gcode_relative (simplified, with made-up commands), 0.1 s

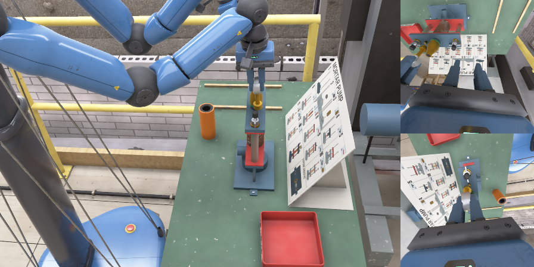R 616 8 370, 6 2 -100, -99 12 -6, 17. L 602 189 416, 38 -11 -92, 33 95 2, 34. Base. Camera 521 -893 1048, -6 73 -68, 100 1 -8

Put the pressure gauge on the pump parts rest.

T1 G91 G1 X0.0 Y0.0 Z0.0 A0.1 B-0.1 C0.0 S7.7
